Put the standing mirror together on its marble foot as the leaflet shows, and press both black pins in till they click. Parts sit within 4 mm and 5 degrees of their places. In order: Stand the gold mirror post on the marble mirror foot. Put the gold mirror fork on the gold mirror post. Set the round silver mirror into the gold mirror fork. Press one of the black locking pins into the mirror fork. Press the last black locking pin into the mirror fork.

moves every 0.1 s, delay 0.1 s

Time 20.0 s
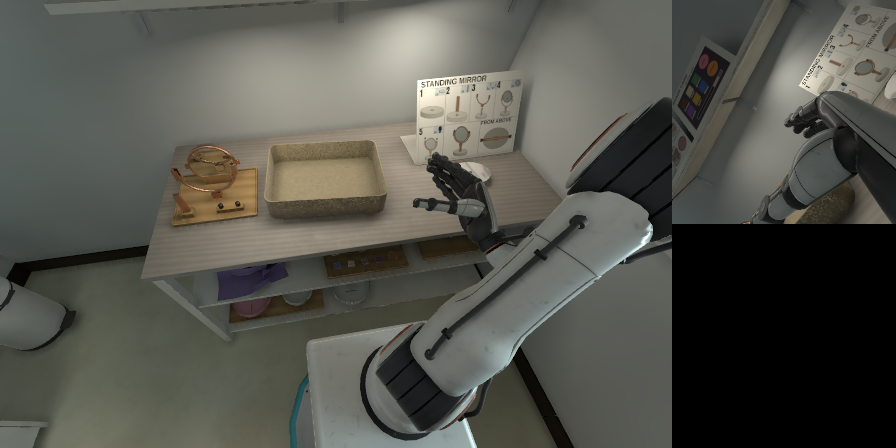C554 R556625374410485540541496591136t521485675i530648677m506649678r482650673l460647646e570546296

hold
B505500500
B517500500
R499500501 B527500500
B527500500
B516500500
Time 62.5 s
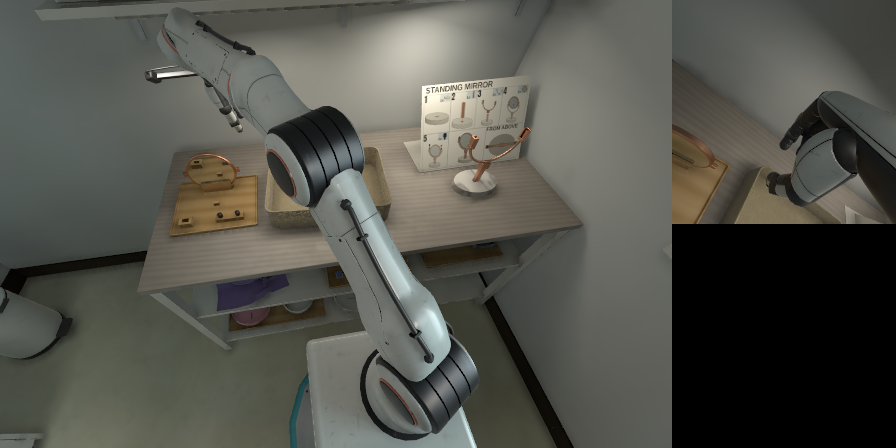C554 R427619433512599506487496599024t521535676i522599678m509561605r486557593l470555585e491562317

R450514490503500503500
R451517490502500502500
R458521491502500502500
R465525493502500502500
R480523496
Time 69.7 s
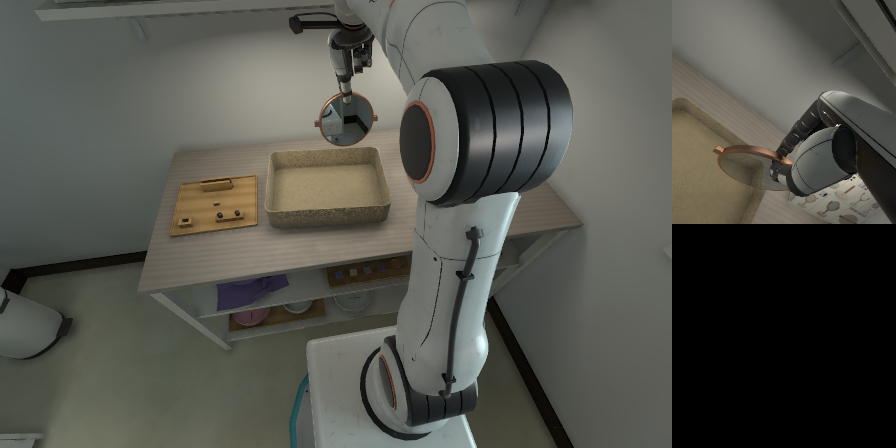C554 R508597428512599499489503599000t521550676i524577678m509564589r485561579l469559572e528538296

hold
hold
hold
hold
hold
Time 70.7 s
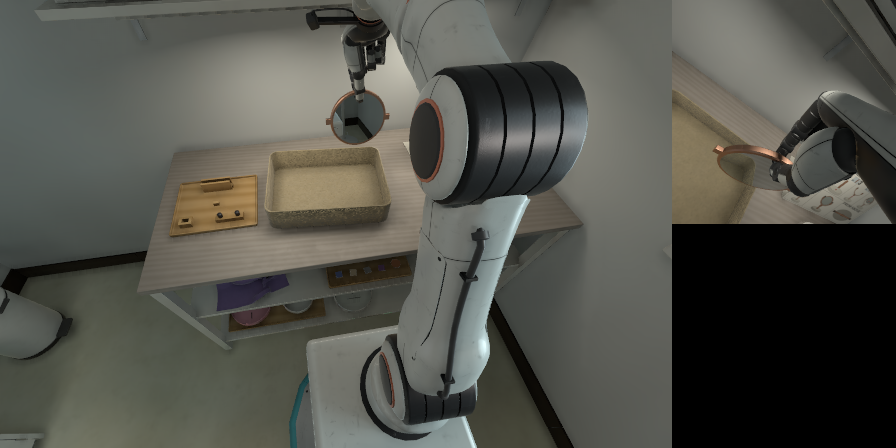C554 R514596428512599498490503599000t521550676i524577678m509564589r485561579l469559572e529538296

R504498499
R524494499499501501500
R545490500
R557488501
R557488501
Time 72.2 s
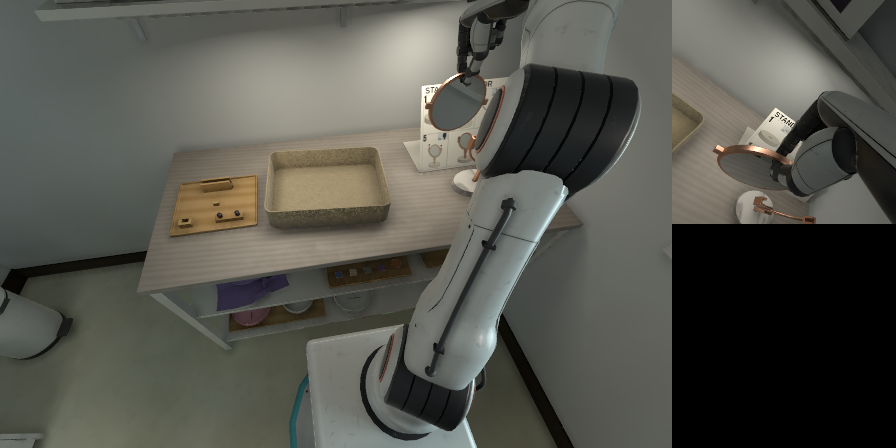C554 R584586431510599500489501599000t521550676i524577678m509564589r485561579l469559572e549544306

R555502501501498500500
R554506501501498500500
R553513500t503521493
R547521500502499499500
R533529500
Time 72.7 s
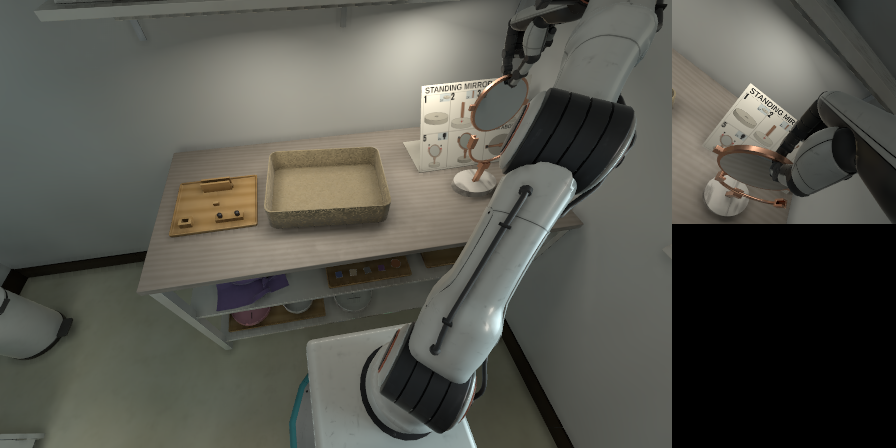C554 R611588432511599502485500599000t521550676i524577678m509564589r485561579l469559572e564555316

R521534499
R509530499
R501523499
R498510499
R498503498
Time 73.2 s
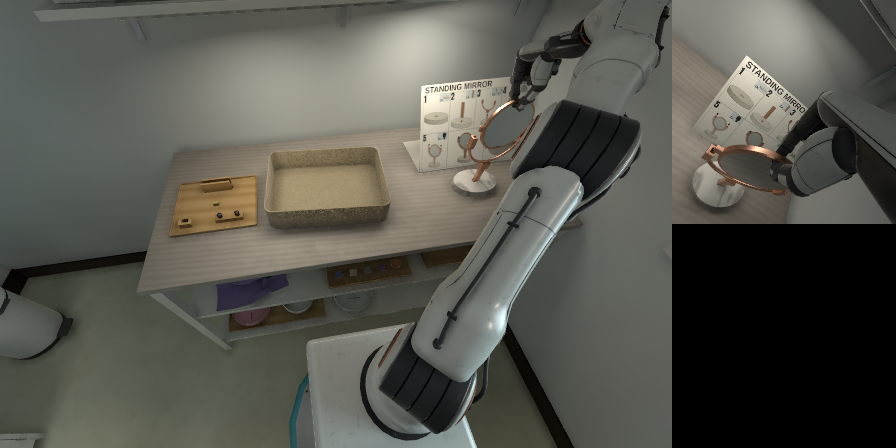C554 R625605433511599503484499599000t521550676i524577678m509564589r485561579l469559572e569558317

hold
hold
hold
R499498499500499500500
hold
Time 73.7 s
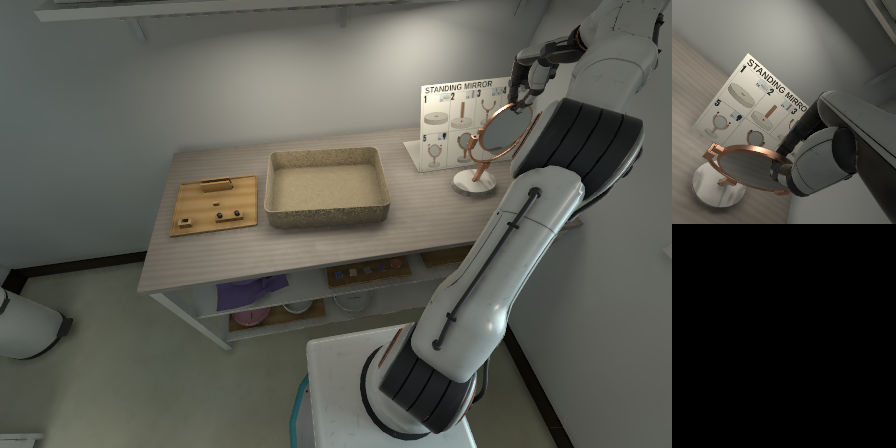C554 R625607433511599503484499599000t522550676i524577678m509564589r485561579l469559572e568557316

R498499499502500500500
R498500498503501499500
R498500498503502498500
R498501498503501498500
R498500498503501499500
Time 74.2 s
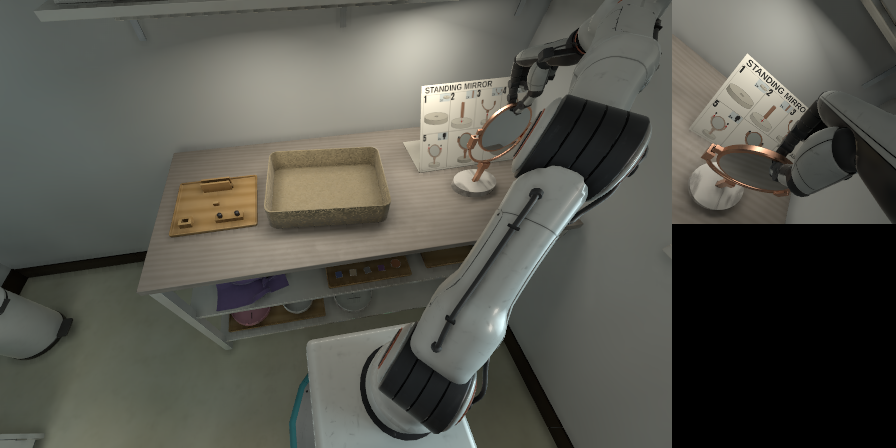C554 R625608433513599506485496599000t522550676i524577678m509564589r485561579l469559572e567555314

R498500498503501499500
R499499498
hold
R499499499
hold
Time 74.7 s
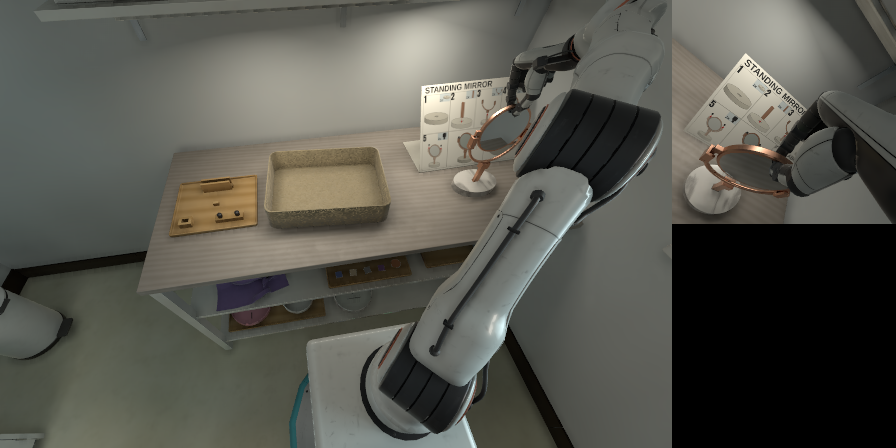C554 R625609433514599510486492599000t522550676i524577678m509564589r485561579l469559572e565553312

hold
hold
hold
hold
R498497498
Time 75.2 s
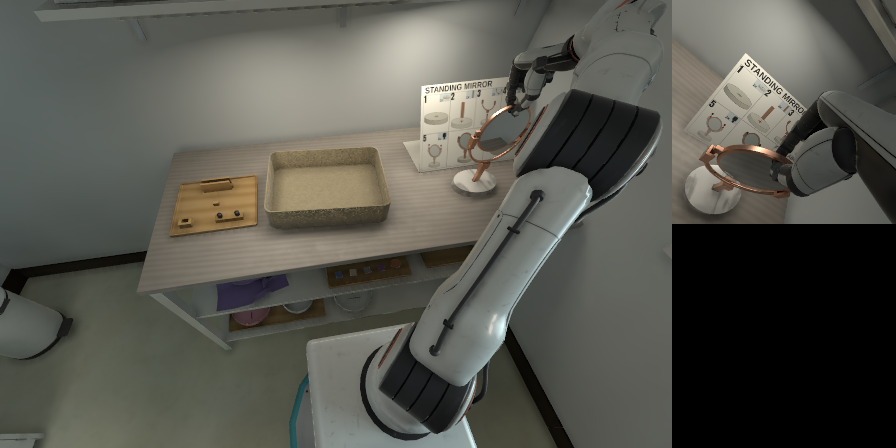C554 R624609433514599510486492599000t522550676i524577678m509564589r485561579l469559572e565553312

hold
hold
hold
hold
R499499498
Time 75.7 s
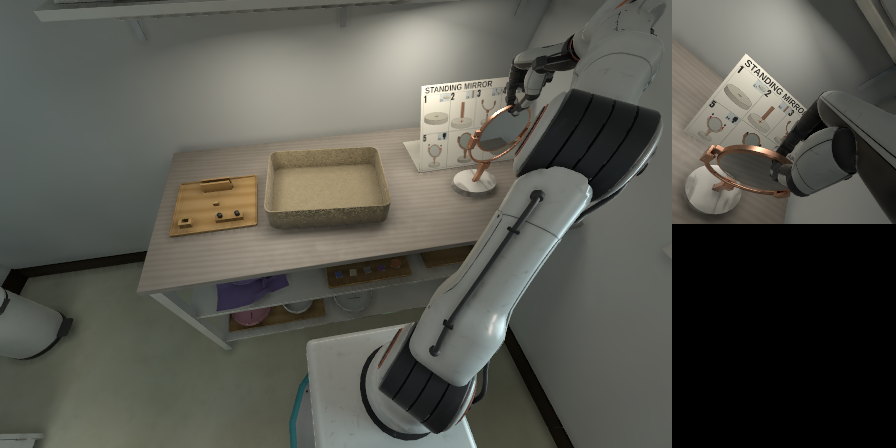C554 R624609433514599510486492599000t522550676i524577678m509564589r485561579l469559572e565552312

R500500498500500499500
R500501498
R499502498
R499503498
R499503499t504522493i503479492
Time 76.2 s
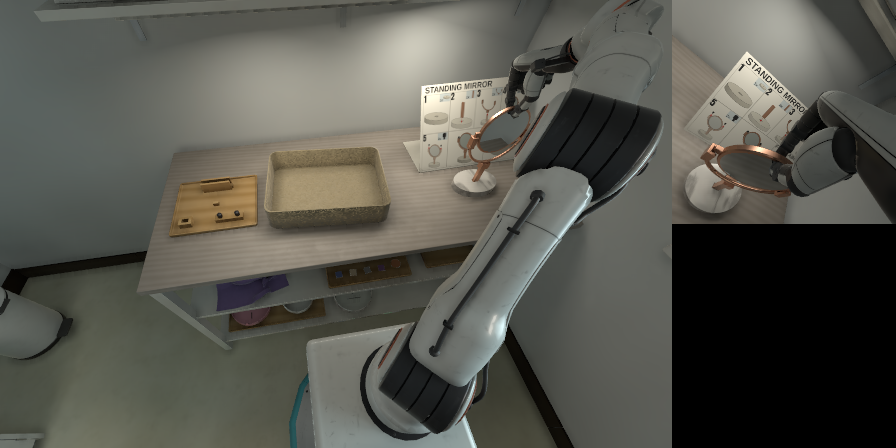C554 R624610433515598510486493599000t522550676i524577678m509564589r485561579l469559572e565552311

R499503499
R499503498
R499503498
R499503499
R499503499
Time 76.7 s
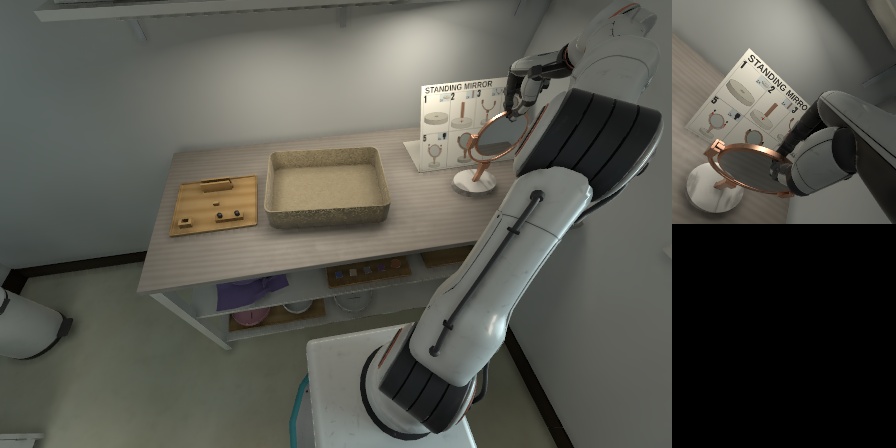C554 R624613433515598509486493599000t522550676i523577678m509564589r485561579l469559572e565552311

R499503498
R499503498
R499503499
R499503499
R499503498
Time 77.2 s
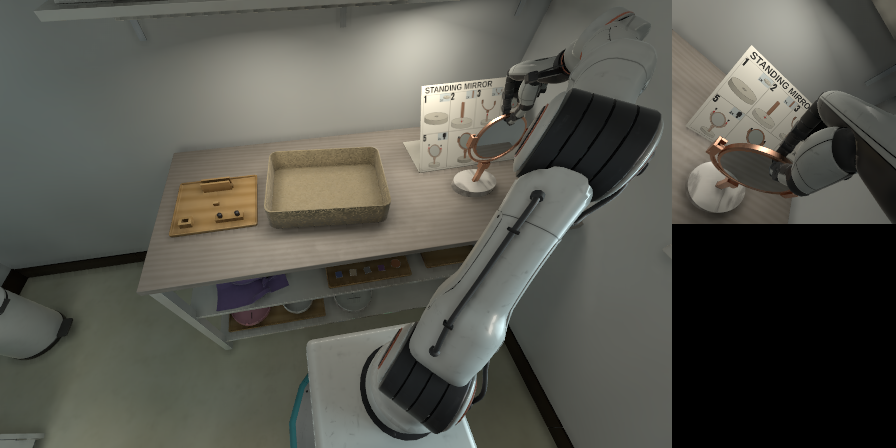C554 R624616433515598510486493599000t522550676i523577678m509564589r485561579l469559572e565552312

R499503498
R499503498
R499498499
hold
hold
